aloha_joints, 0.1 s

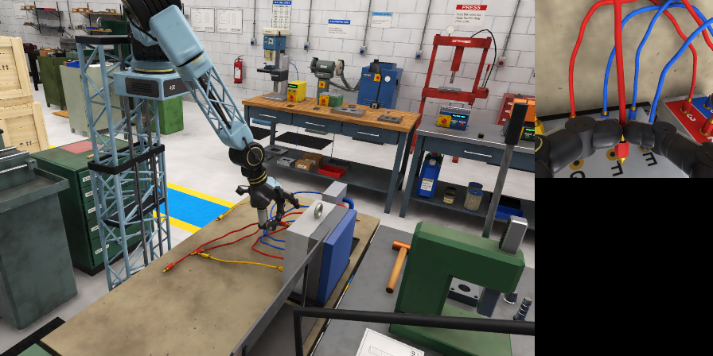R joints 56 72 33 111 -104 7 -21, 639 -178 143, 32 27 -91, 11 94 32, 0, tips 0 -14 158, 30 94 176, 0 9 161, -30 95 176. Torso joints 878. Base. Camera 925 -1160 746, -29 87 -40, 94 34 5
[0.975, 1.253, 0.572, 1.936, -1.814, 0.116, -0.375, 0.00, 0.000, -0.014, 0.158, 0.030, 0.094, 0.176, 0.000, 0.009, 0.161, -0.030, 0.095, 0.176, 0.878, 0.000, 0.000, 0.000]

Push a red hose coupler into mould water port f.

[1.001, 1.336, 0.616, 1.876, -1.869, 0.169, -0.334, 0.00, 0.000, -0.005, 0.153, 0.030, 0.094, 0.176, 0.000, -0.006, 0.152, -0.030, 0.095, 0.176, 0.878, 0.000, 0.000, 0.000]
